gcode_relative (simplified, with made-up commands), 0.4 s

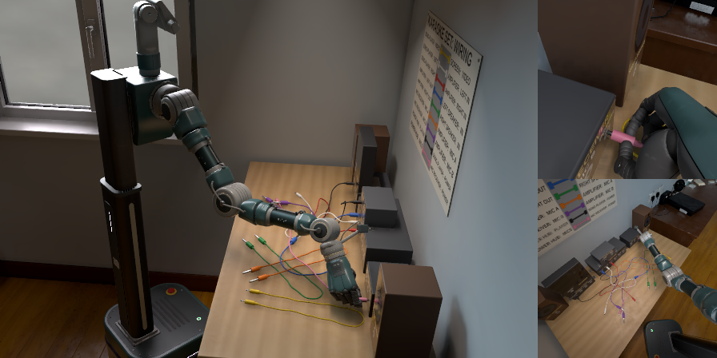R 181 -866 810, 34 -34 -88, -71 -70 -1, 0, tips 18 36 106, 18 57 108, 6 45 63, -10 44 56, -22 42 50. Base. Camera -749 -1524 1767, 59 67 -46, 76 -65 2

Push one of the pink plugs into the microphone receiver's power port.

G91 G1 X6.9 Y-6.9 Z1.2 A-2.3 B-2.0 C-0.1 S0.0
M100 (base) -0.1 0.0 0.0
